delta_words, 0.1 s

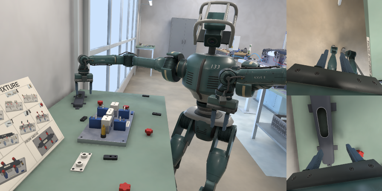R -355 411 1416, 1 100 0, 94 -1 35, 74. L 338 359 871, 0 100 0, -82 0 57, 38. Base. Camera 482, 2 28 96, 100 -7 0

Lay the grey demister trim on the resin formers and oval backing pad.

R left 30 down 12 away 33 cw 7 tipleft 1 L right 0 B500500500
